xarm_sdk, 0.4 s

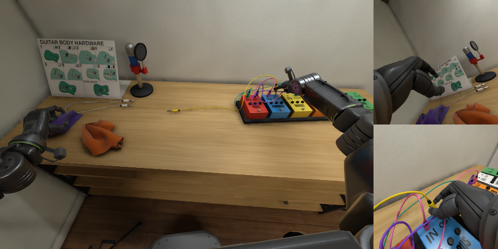R 704 -535 114, 59 30 -75, 43 -90 -2, 3, tips 13 28 104, 13 49 105, 6 37 53, -9 36 47, -18 35 43. L 498 346 215, 78 -6 -63, -63 -15 -76, 15, tips 13 -20 105, 13 -59 105, 6 -37 62, -8 -34 55, -18 -33 50. Base. Head -6 49. Camera 130 -9 555, 65 -7 -76, -11 -99 0
right.set_servo_cartesian([703.9, -534.9, 113.7, -178.7, -41.5, 24.7])
right.set_gripper_position(28)
right.move_thumb(12.7, 28.2, 104.1)
right.move_index(13.2, 49.4, 105.4)
right.move_middle(5.6, 37.4, 52.6)
right.move_ring(-8.7, 35.9, 47.1)
right.move_little(-18.3, 35.1, 42.9)
left.set_servo_cartesian([498.3, 346.5, 214.7, -129.5, -8.9, -86.8])
left.set_gripper_position(160)
left.move_thumb(12.6, -20.2, 104.5)
left.move_index(12.7, -58.9, 105.2)
left.move_middle(5.7, -36.9, 62.4)
left.move_ring(-8.5, -33.9, 55.2)
left.move_little(-18.1, -32.9, 49.7)
base.move(0.0, 0.0, 0.0)
head.move(-6.4, 49.0)

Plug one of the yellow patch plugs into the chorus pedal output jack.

right.set_servo_cartesian([697.7, -537.4, 113.8, -178.6, -41.4, 24.6])
right.set_gripper_position(0)
right.move_thumb(13.7, 40.6, 100.0)
right.move_index(15.2, 37.1, 100.4)
right.move_middle(5.6, 37.5, 53.4)
right.move_ring(-9.0, 35.3, 46.9)
right.move_little(-18.0, 35.1, 42.8)
left.set_servo_cartesian([498.6, 346.7, 214.4, -129.5, -8.9, -86.8])
left.move_thumb(12.7, -20.2, 104.5)
left.move_index(12.3, -59.4, 105.4)
left.move_middle(5.7, -37.0, 62.6)
left.move_ring(-8.5, -34.2, 55.2)
left.move_little(-17.9, -32.9, 49.8)
head.move(-6.5, 48.9)
